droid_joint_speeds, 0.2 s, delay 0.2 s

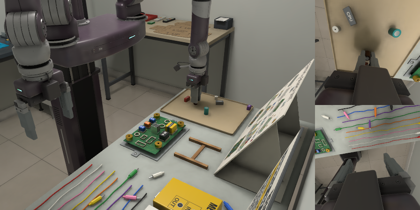R joints 45 16 29 107 0 28 -46, 299 -427 244, 0 1 -100, 0 -100 -1, 94. L joints 6 45 46 90 -17 -1 11, 361 216 30, 0 0 -100, -1 -100 0, 16. Torso joints 826. Base. Camera 833 -740 606, -50 71 -50, 82 57 -2

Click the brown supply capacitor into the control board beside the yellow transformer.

[0.00, 0.00, 0.00, 0.00, 0.00, 0.00, -0.01, 0.00, -0.16, -0.16, -0.57, 0.73, 0.03, 0.00, 0.13, 1.00, 0.000, 0.000, 0.000, 0.00]
